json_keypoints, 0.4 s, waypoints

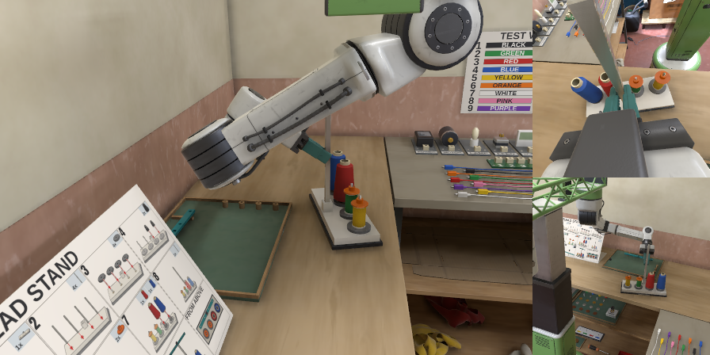R 507 -321 182, -77 -23 -60, -29 96 0, 11. Base. Camera 426 712 548, 20 -90 -38, -98 -20 -4
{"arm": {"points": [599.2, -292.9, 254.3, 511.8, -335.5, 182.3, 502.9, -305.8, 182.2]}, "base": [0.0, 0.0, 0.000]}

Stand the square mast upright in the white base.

{"arm": {"points": [599.3, -292.4, 249.7, 510.3, -329.8, 177.6, 504.6, -310.6, 177.6]}}
